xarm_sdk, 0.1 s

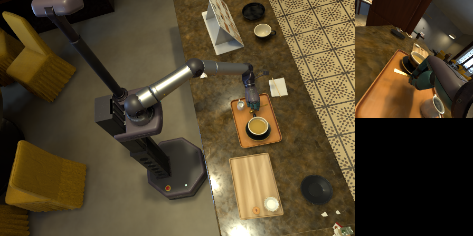R 686 0 53, 6 -40 -91, -6 -92 40, 0, tips 15 37 125, 17 50 125, 6 44 69, -10 42 61, -22 40 55. Base. Camera 440 -691 1532, -14 44 -89, 97 -13 -21
arm.set_servo_cartesian([685.5, 0.0, 53.3, 156.6, -4.6, -1.8])
arm.set_gripper_position(0)
arm.move_thumb(15.4, 37.1, 124.6)
arm.move_index(17.1, 50.4, 125.2)
arm.move_middle(6.2, 44.0, 69.0)
arm.move_ring(-10.2, 41.5, 61.2)
arm.move_little(-21.7, 40.4, 54.9)
base.move(0.0, 0.0, 0.0)

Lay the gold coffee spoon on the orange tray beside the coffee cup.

arm.set_servo_cartesian([685.4, -1.5, 53.4, 156.6, -4.6, -1.8])
arm.move_thumb(16.2, 43.2, 122.8)
arm.move_index(17.2, 50.5, 124.3)
arm.move_middle(6.2, 43.9, 68.2)
arm.move_ring(-10.2, 41.6, 61.4)
arm.move_little(-21.4, 40.6, 54.6)
base.move(0.0, -0.1, 0.0)
